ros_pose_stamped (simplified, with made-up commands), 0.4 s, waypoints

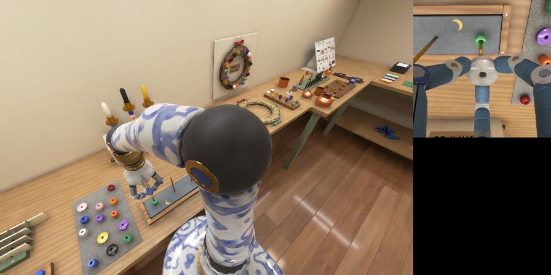R 367 97 149, 1 1 -100, 50 87 1, 28, tips 0 -22 145, 20 11 146, -18 10 145. Base. Camera 5 102 683, 58 -43 -69, -60 -80 0
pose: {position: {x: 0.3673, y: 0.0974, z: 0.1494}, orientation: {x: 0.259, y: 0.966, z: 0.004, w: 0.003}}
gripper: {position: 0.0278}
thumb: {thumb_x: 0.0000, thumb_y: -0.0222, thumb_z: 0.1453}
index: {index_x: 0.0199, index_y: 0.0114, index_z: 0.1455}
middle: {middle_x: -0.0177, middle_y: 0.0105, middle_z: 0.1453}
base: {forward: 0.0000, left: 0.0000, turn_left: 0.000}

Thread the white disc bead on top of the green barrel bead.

pose: {position: {x: 0.3689, y: 0.0942, z: 0.1131}, orientation: {x: 0.258, y: 0.966, z: 0.004, w: 0.003}}
gripper: {position: 0.0132}
thumb: {thumb_x: 0.0000, thumb_y: 0.0057, thumb_z: 0.1293}
index: {index_x: -0.0142, index_y: -0.0115, index_z: 0.1185}
middle: {middle_x: 0.0167, middle_y: -0.0084, middle_z: 0.1196}
base: {forward: -0.0001, left: 0.0000, turn_left: 0.000}
